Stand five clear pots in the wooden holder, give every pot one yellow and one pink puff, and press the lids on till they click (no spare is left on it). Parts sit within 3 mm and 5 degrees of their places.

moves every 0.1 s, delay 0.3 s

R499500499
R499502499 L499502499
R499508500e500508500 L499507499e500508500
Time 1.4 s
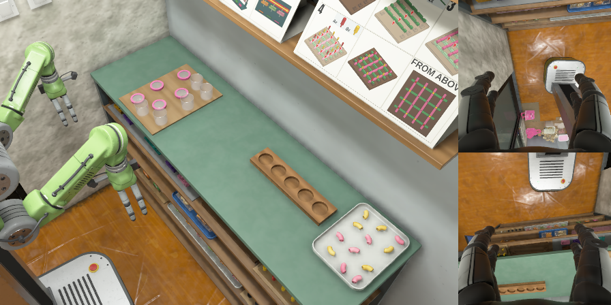C551 R422772430500600500447500585126t518426647i518574647m482574647r482426647e365736386 L343791540500600500553500416126t518574647i518426647m482426647r482574647e316750471

R500516500e500516500 L499515499e500516500
R500523499e500523500 L500523500e500522500
R500526499e500526500 L500526500e500524499
R500525499e500525500 L500525499e500524499
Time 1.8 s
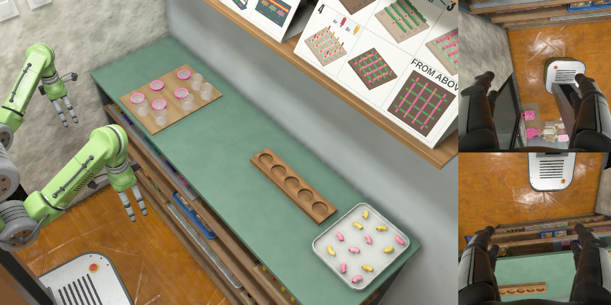C551 R422775430500600500447500584126t518426647i518574647m482574647r482426647e365739386 L343794540500600500554500416126t518574647i518426647m482426647r482574647e316753471

R500522500e500523500 L500523499e500523499
R499521500e500522500 L499521499e500522500
R499521499e500522500 L499521499e500522500
R499522499e500523500 L500522499e500523500
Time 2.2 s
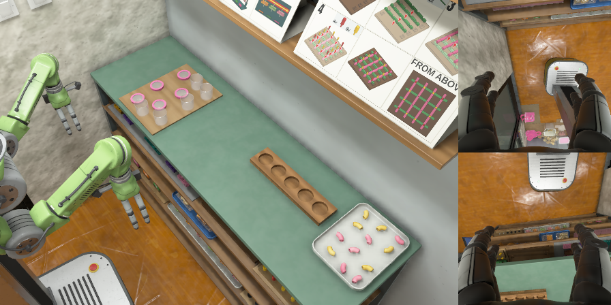C551 R422786430500600500447500585126t518426647i518574647m482574647r482426647e365750386 L343805540500600500554500416126t518574647i518426647m482426647r482574647e316763471

R500520499e500520500 L500520500e500522500
R500514500e500515500 L500513500e501518502
L499505500e500508501
Re500502500 Le500502500
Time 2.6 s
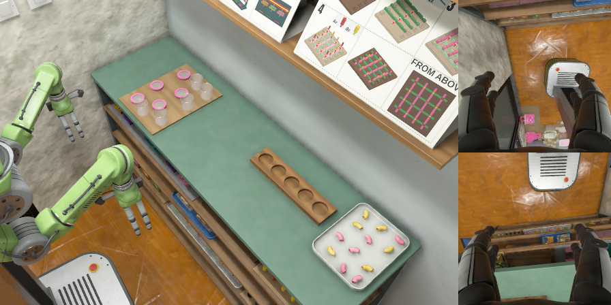C551 R422795430500600500447500585126t518426647i518574647m482574647r482426647e365759386 L343814540500600500553500416126t518574647i518426647m482426647r482574647e316773471

hold
L500500499
hold
R501500502500499500500t500503500i500497500m500497500r500503500
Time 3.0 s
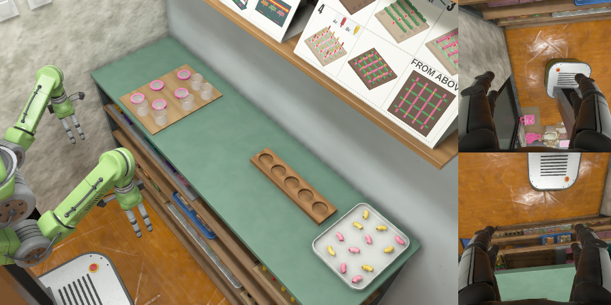C551 R422797430500600500446500584126t518426647i518574647m482574647r482426647e365761386 L343816540500600500554500416126t518574647i518426647m482426647r482574647e316775471

R507501512500495500500t500509500i500491500m500491500r500509500
R514502524500490500500t500512500i500488500m500488500r500512500
R518502533500486500500t500510500i500489500m500489500r500511500
R518503538501483500500t500507500i500489500m500489500r500511500
R514504545501481499500t500506500i500489500m500489500r500511500
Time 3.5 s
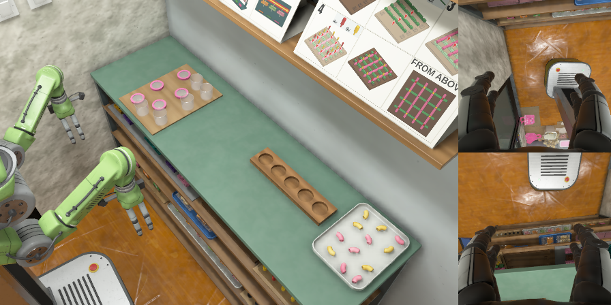C551 R424797434500600500442500582119t518432647i518567647m482567647r482433647e370761390 L343816540500600500554500416126t518574647i518426647m482426647r482574647e316775471

R509506552501480499500t500505500i500489500m500489500r500511500
R506506557501479499500t500506500i500489500m500489500r500511500e524500536
R506507559501477499500t500507500i500489500m500489500r500511500e522496538
R508506556502478499500t500508500i500489500m500489500r500511500e521494538
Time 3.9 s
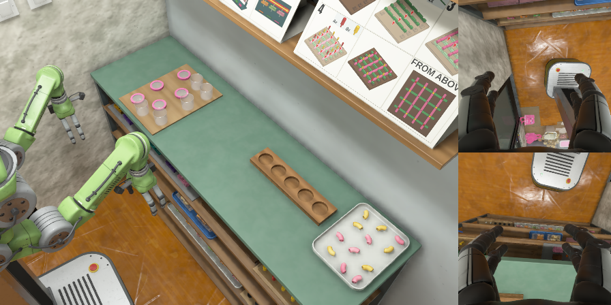C551 R431799451499600499424500565095t518443647i518554647m482554647r482446647e381761402 L343816540500600500553500416126t518574647i518426647m482426647r482574647e316775471

R509505549502481500500t500509500i500490500m500490500r500510500
R508503536502486500500t500509500i500495500m500495500r500505500
R506502523502491499500t500509500i500497500m500497500r500504500
R502501511502495499500t500508500
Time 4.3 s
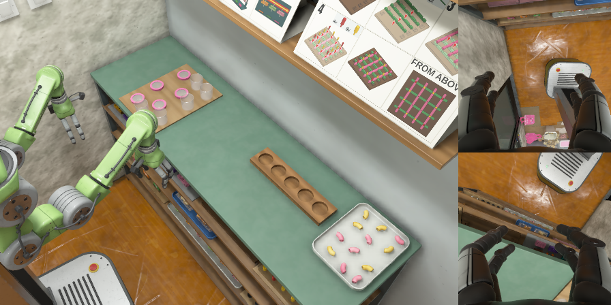C551 R434802475499600499408500538074t518451647i518541647m482541647r482459647e391758418 L343816540500600500553500416126t518574647i518426647m482426647r482574647e316775471

Rt500502500i500492499m500492499r500508499
Rt500509498i500481496m500481496r500518496
Rt500504499i500496499m500496499r500503499
Rt500501500i500506501m500506501r500494501
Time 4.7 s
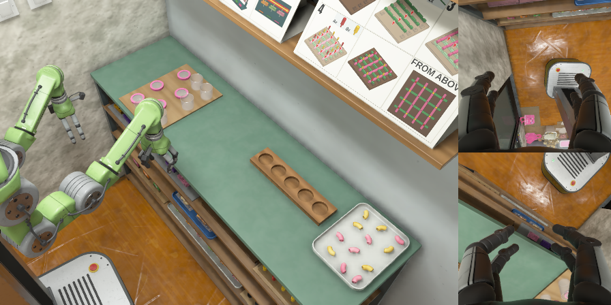C551 R436803484499600499404500527059t518462647i518537647m482537647r482464647e393757423 L343816540500600500554500416126t518574647i518426647m482426647r482574647e316775471

Ri500511502m500511502r500489502
R500499498
hold
hold
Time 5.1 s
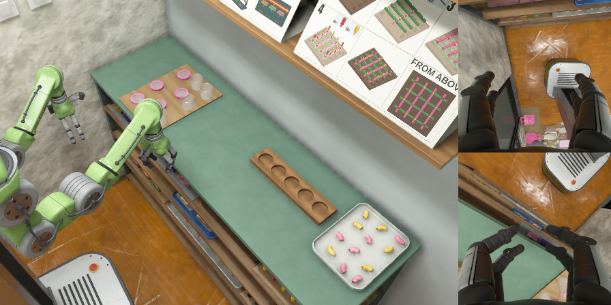C551 R436803484500600500404500527050t518465646i518532646m482532646r482468646e393758423 L343816540500600500554500416126t518574647i518426647m482426647r482574647e316775471

hold
hold
hold
Re500499500 Le501506502
hold
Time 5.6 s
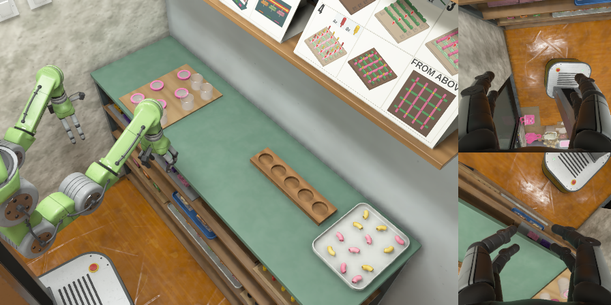C551 R436803484500600500404500527056t518464647i518536647m482536647r482464647e393758422 L343816540500600500554500416126t518574647i518426647m482426647r482574647e316775471

hold
hold
hold
B500500501
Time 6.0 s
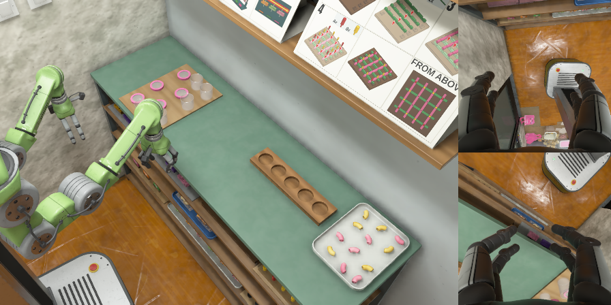C551 R437803484500600500404500527056t518464647i518536647m482536647r482464647e393757422 L343816540500600500553500416126t518574647i518426647m482426647r482574647e316776472

B503498506
B507494516
B511491527
B515488536
B519484545
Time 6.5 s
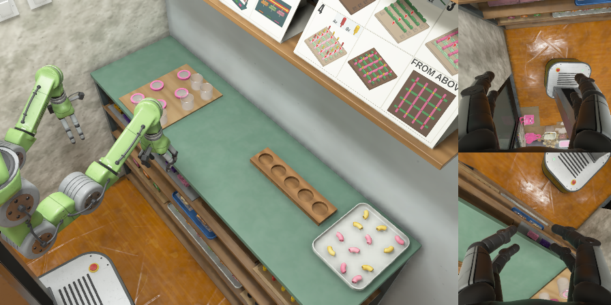C551 R436802486500600500403500525056t518464647i518536647m482536647r482464647e394757424 L341816541500600500555500417126t518574647i518426647m482426647r482574647e316776472

B523481554
B526480562
R500500499 B529478568
B531476573
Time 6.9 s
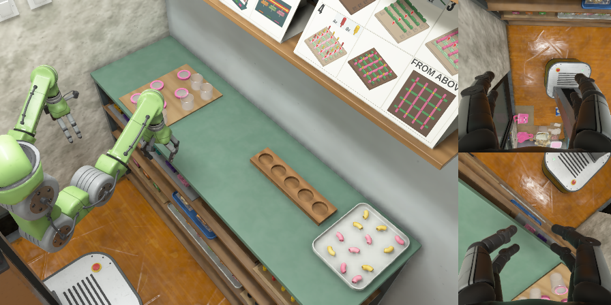C551 R437803498500600500401500513056t518464647i518536647m482536647r482464647e403757431 L336816540500600500565500424126t518574647i518426647m482426647r482574647e320776469

B533475578
B534474581
B536473583
B536473583
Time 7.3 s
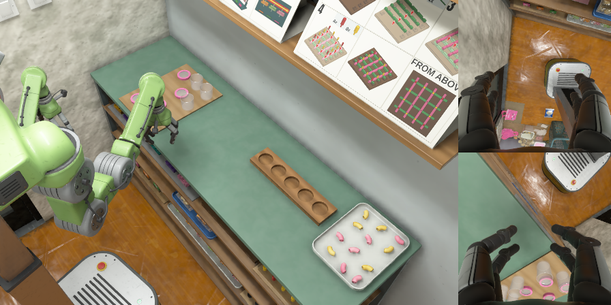C551 R434803519500600500400500491056t518464647i518536647m482536647r482464647e415757447 L327816539500600500580500440126t518574647i518426647m482426647r482574647e326776466

B535474582
B534474580
B533475577
B531477572
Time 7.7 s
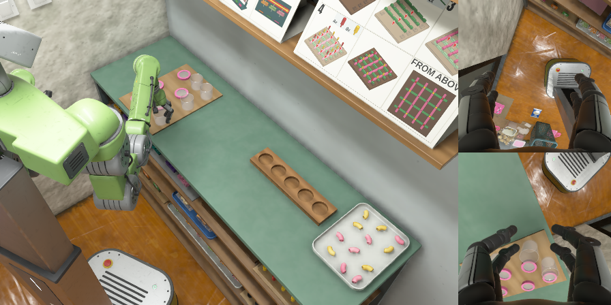C551 R426803542500600500405500468056t518464647i518536647m482536647r482464647e425757467 L317816535500600500592500461126t518574647i518426647m482426647r482574647e333776464

B528479566
B525480559
B521483551
B518486542
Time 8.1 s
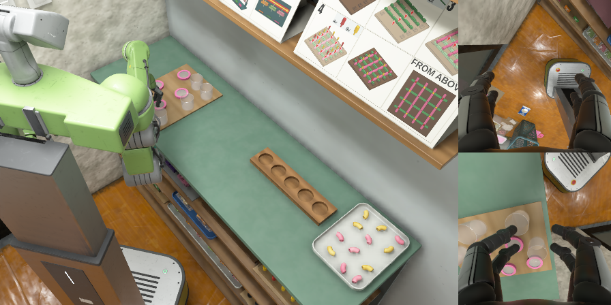C551 R414803560500600500414500448056t518464647i518536647m482536647r482464647e429757486 L309816530500600500598500482126t518574647i518426647m482426647r482574647e340776464

B514489533
B509492524
B505495513
hold
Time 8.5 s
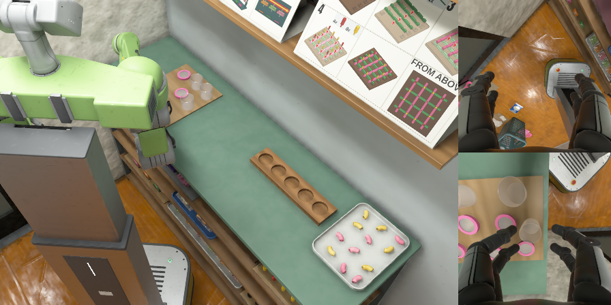C551 R405803570500600500422500437056t518464647i518536647m482536647r482464647e429757498 L305816526500600500600500494126t518574647i518426647m482426647r482574647e345776464

hold
hold
hold
hold
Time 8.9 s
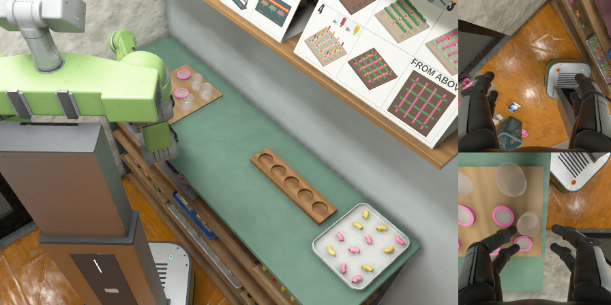C551 R403803571500600500423500436056t518464647i518536647m482536647r482464647e429757500 L304816525500600500600500497126t518574647i518426647m482426647r482574647e345776464

R504509502
R508519503
R509525503
R507526503t500503500i500497500m500497500r500503500
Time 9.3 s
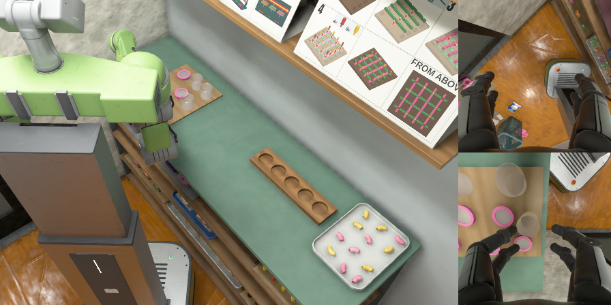C551 R404804571500600500423500436056t518464647i518536647m482536647r482464647e430758501 L304816525500600500600500497126t518574647i518426647m482426647r482574647e345776465

R504524502t500509500i500491500m500491500r500509500
R502519501t500512500i500488500m500488500r500512500
R501511500t500503499i500495499m500495499r500505499
R501506499t500506498i500490497m500490497r500510497
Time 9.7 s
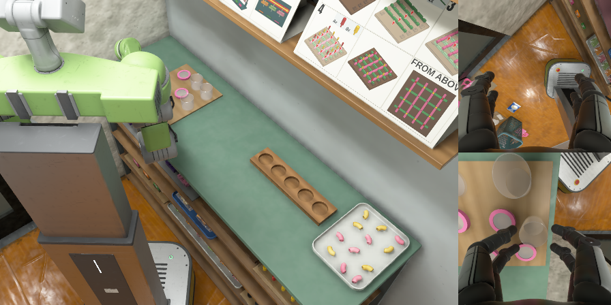C551 R406815573500600499423499436050t518467647i518533647m482533647r482467647e431763501 L304816525500600500600500497126t518574647i518426647m482426647r482574647e345776465

Rt500510497i500484495m500485495r500515495
Rt500511497i500483496m500484496r500516496
Ri500484496
hold
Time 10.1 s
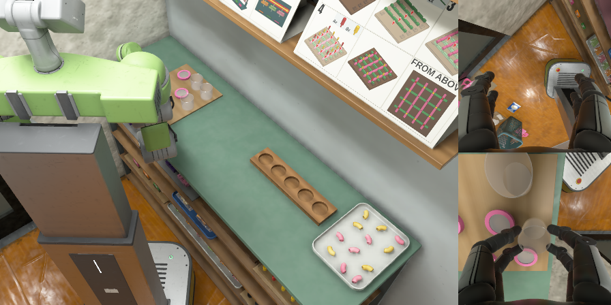C551 R406818573500600500423500436038t519473646i518527646m482527646r482473646e431765501 L304816525500600500600500497126t518574647i518426647m482426647r482574647e345776465

hold
R502488498
R505473497
R512459497
R520457495
R532468492
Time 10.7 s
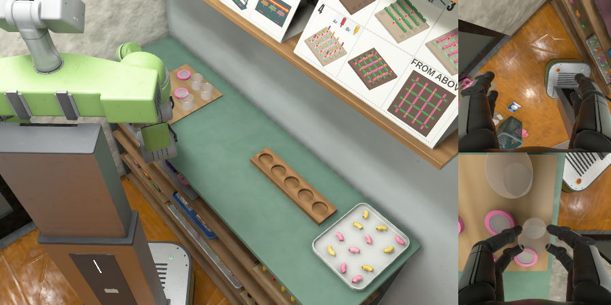C551 R407815573500600500423500436038t519473646i518527646m482527646r482473646e431763500 L304816526500600500600500497126t518574647i518426647m482426647r482574647e345776465

R544483490
R556496488
R564501487
R567504485
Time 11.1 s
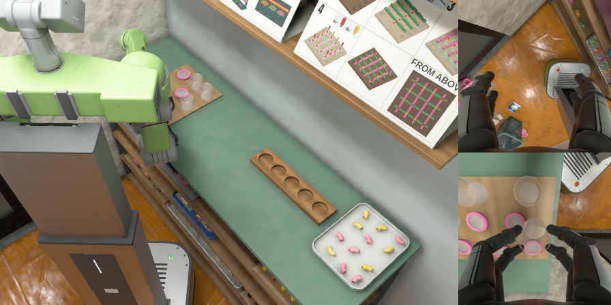C551 R417800571499600501423500436038t519473646i518527646m482527646r482473646e436757497 L304816525500600500600500497126t518574647i518426647m482426647r482574647e345776465

R567504484e519498484
R566504483e517501487
R566504482
R566505479
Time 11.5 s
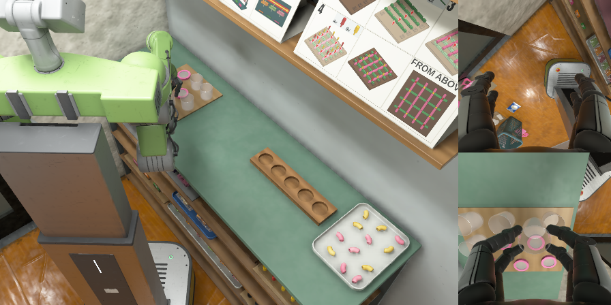C551 R443801566499600500423499436038t519473646i518527646m482527646r482473646e445758490 L304816525500600500600500497126t518574647i518426647m482426647r482574647e345776465

R565504477
R564504474e514503492
R562504471e514504492
R560504466e513502491
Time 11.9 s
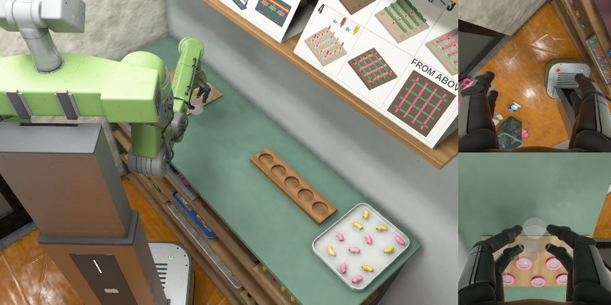C551 R471803558499600500423499436038t519473646i518527646m482527646r482473646e451758485 L304816525500600500600500497126t518574647i518426647m482426647r482574647e345776465

R558504462e512501490
R555504458
R551504454
R548505450e509504487
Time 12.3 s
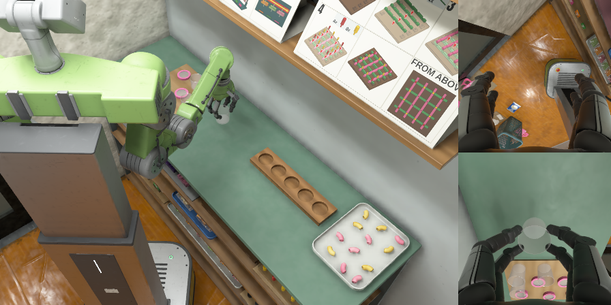C551 R496805545499600500423499436038t519473646i518527646m482527646r482473646e457760481 L304816525500600500600500497126t518574647i518426647m482426647r482574647e345777465

R545505449e509505488
R541507453499501499500
R536509458
R526511469
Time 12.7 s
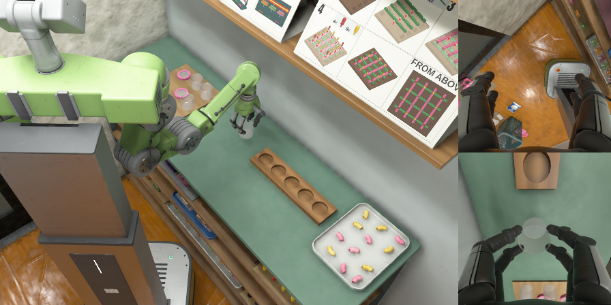C551 R517807526499600501423499436038t519473646i518527646m482527646r482473646e461761476 L304816525500600500600500497126t518574647i518426647m482426647r482574647e345777465

R517511480
R508507490
R502502496
hold
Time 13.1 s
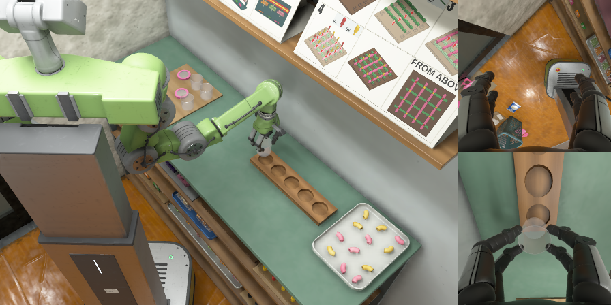C551 R531811511499600500423499436038t519473646i518527646m482527646r482473646e465762474 L304816525500600500600500497126t518574647i518426647m482426647r482574647e345777465

R499499499500500499500
hold
hold
hold
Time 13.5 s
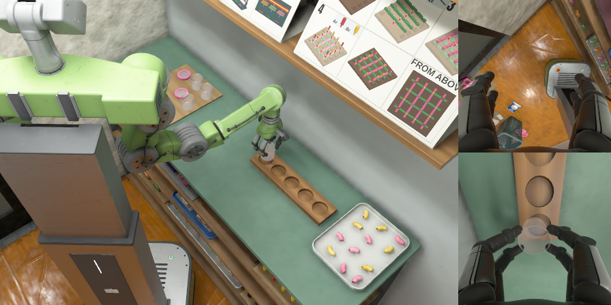C551 R532813509500600500423499436038t519473646i518527646m482527646r482473646e465763473 L304816525500600500600500497126t518574647i518426647m482426647r482574647e345777465

hold
R499499500
R498499500
hold
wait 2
